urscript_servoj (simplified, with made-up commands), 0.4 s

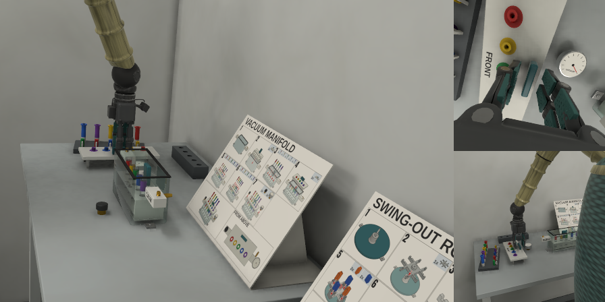R joints 130 -14 19 97 -12 -32 41, 721 64 71, 0 0 -100, -15 -99 0, 40. Torso joints 699. Camera 124 -1520 576, 51 82 -28, 86 -50 10
servoj([2.2642, -0.2457, 0.3353, 1.6946, -0.2027, -0.5616, 0.7215])
rq_move(164)
set_torso([0.699])

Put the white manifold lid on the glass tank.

servoj([2.2565, -0.2485, 0.3319, 1.6925, -0.2032, -0.5548, 0.7215])
